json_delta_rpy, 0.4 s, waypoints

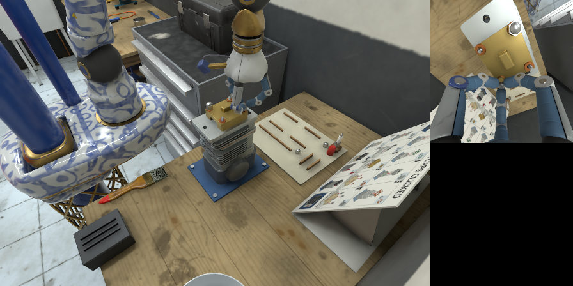R 293 -335 259, 0 1 -100, 87 50 0, 10, tips 0 -13 132, 12 7 133, -11 7 132. Base. Camera -11 -678 622, 36 58 -73, 82 -57 -4

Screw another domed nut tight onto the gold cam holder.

{"arm": {"position": {"x": -0.3, "y": -0.9, "z": -0.1}, "rotation": {"roll": -0.6, "pitch": 0.6, "yaw": -52.8}, "grip": 0.00, "thumb": {"thumb_x": 0.0, "thumb_y": 4.0, "thumb_z": -3.0}, "index": {"index_x": -6.2, "index_y": -4.0, "index_z": -4.0}, "middle": {"middle_x": 4.9, "middle_y": -3.1, "middle_z": -4.0}}, "base": {"forward": 0.1, "left": 0.0, "turn_left": 0.0}}
